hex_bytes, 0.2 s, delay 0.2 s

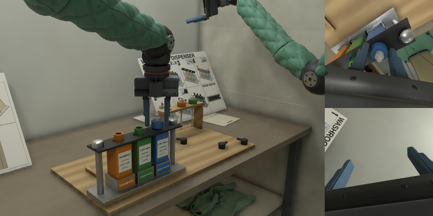R 99 -23 1393, -96 25 -9, -19 -88 -43, 110. L -14 276 830, 0 100 0, 100 0 -3, 39. Base. Camera 444, 0 28 96, 100 0 0

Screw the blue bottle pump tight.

7FC7FA7FE8008008000007FB8067FB7F7800456931800800800
